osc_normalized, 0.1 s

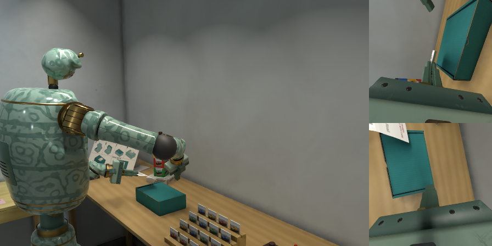R 537 -188 927, 35 39 -85, 94 -8 35, 0. L 430 12 921, 91 -34 -22, -23 3 -97, 0. Base. Camera -448 -1381 1459, 65 74 -17, 75 -66 -1

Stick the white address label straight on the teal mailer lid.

[0.000, 0.000, 0.000, 0.000, 0.000, 0.000, 1.00, 0.024, -0.147, -0.005, 0.000, 0.000, 0.000, 1.00, 0.000, 0.000, 0.000]
